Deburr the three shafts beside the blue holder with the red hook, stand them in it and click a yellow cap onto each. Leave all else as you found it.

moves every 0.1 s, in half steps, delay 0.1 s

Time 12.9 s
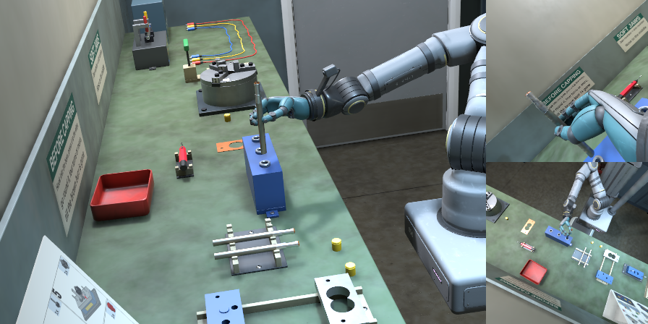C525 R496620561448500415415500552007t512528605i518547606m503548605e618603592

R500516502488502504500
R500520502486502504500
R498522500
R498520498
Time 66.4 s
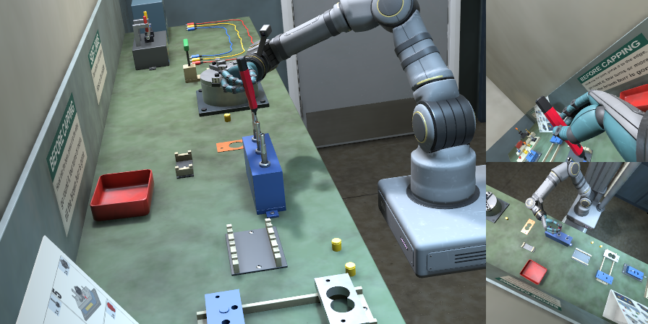C525 R491607575532500405405501468013t515526605i518551606m504551605e572586608

R540500491500488500500e518492497
R534500505500488500500
R526502515500488500500t502517494i499486494m500496498
R503498524500488500500
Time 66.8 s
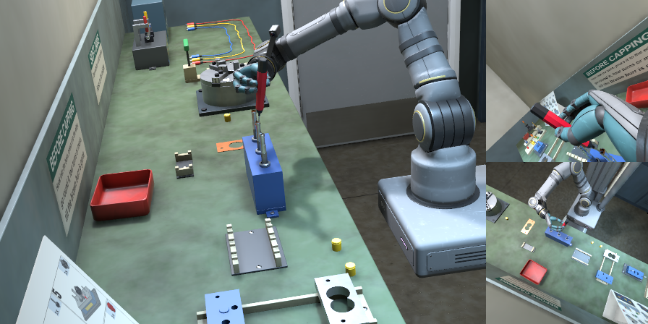C525 R498607574538500407407500462013t511526604i518551606m504553605e575584606

R481496531500488500500
R461496523500488500500t506517495m500494499
R456498509498490500500
R466500497498492498500
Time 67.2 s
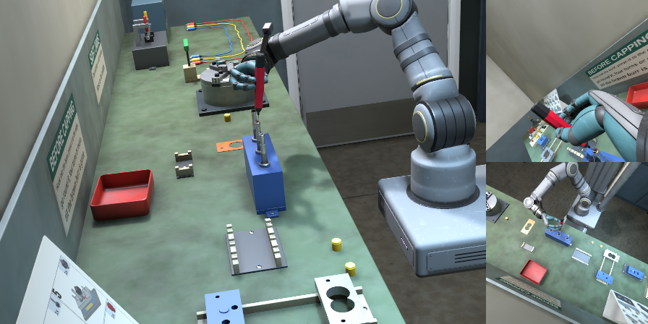C525 R495607578544501410410500456013t511526604i518550605m504553606e571588610

R482500495
R494500498500500500500
hold
hold
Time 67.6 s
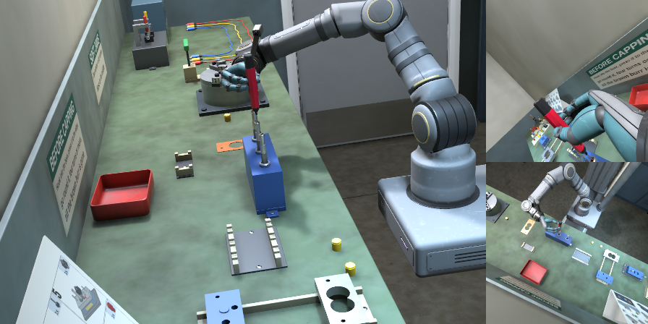C525 R492607577546500411411500454013t513525605i518550605m504551606e567591612

hold
R496498506500504500500
R494496516500506500500
R499498526500510500500
R509500534500512500500
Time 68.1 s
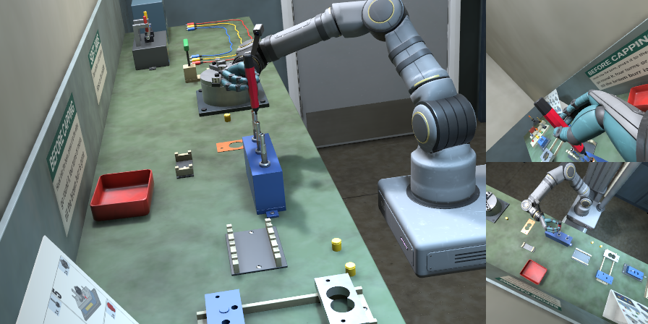C525 R492607578545500411411500455013t513525605i518550605m504551606e567590612

R521502531500512500500
R527502521500510500500
R530500499500510500500
R525498479500510500500
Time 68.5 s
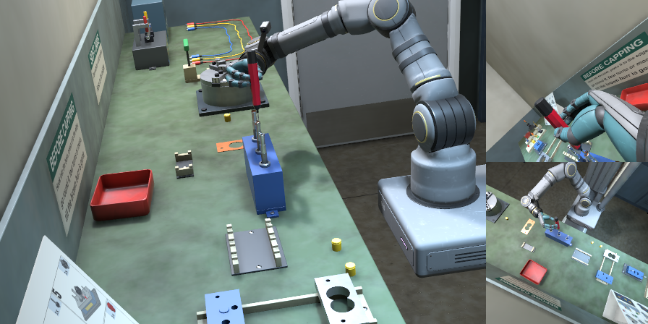C525 R494607583539500408408500461013t512525605i518550605m504552606e571589612

R515498458502510500500
R504500448502510500500i499488496m499495497
R492500448500510500500
R479502455500512500500
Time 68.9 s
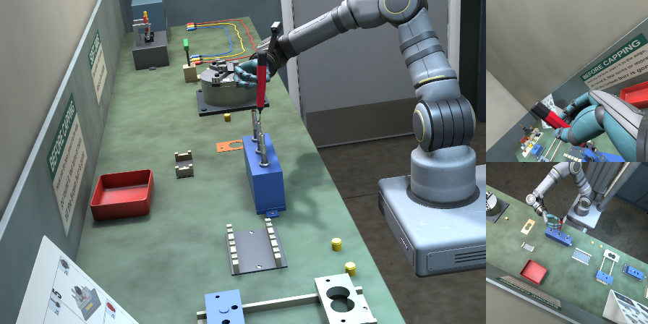C525 R497606578533500406406500467013t511525605i518550605m504552606e576584607

R471502469500512500500
R467502483500512500500
R470500501500510500500
R475498517500510500500m501498500
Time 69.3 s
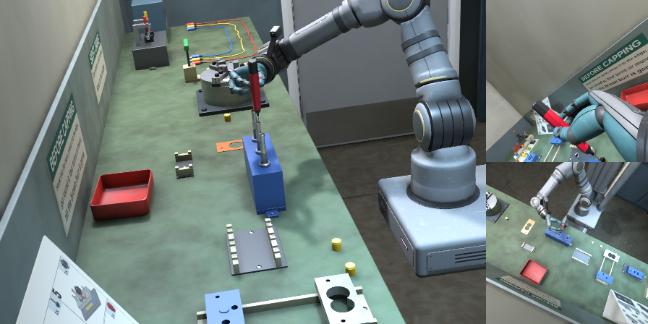C525 R493607572527501404404500473013t514525605i518551606m503551604e576582604

R487498538500512500500
R500498550500512500500
R514498554498512500500t499518494
R527500547500512500500
